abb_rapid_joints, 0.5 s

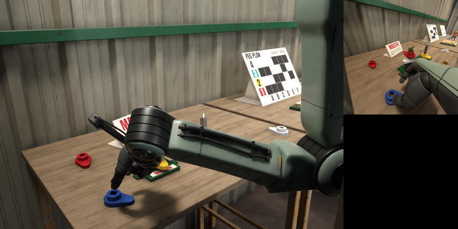R joints -71 -13 124 -50 -100 116, 358 259 78, 42 35 -84, 67 -74 2, 25, tips 19 26 149, 20 87 150, 8 52 89, -13 49 80. Torso joints 680. Base. Camera -238 414 427, 86 -42 -31, -44 -90 -3
MoveAbsJ [-71.3,-13.4,124.5,-49.6,-99.5,116.4], vmax, fine, tool0;
g_MoveTo 24.8;
Set_thumb [19.4,25.9,148.7];
Set_index [19.7,87.1,150.3];
Set_middle [8.4,52.4,89.3];
Set_ring [-13.4,48.8,79.7];
Set_torso [680.0];
Set_base [0.0,0.0,0.0];

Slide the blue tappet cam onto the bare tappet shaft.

MoveAbsJ [-73.3,-16.1,123.8,-49.6,-98.3,119.9], vmax, fine, tool0;
g_MoveTo 29.4;
Set_thumb [19.4,22.4,148.7];
Set_index [19.7,90.0,150.1];
Set_middle [8.3,52.3,89.4];
Set_ring [-13.4,48.8,79.8];
Set_base [0.1,0.0,0.0];
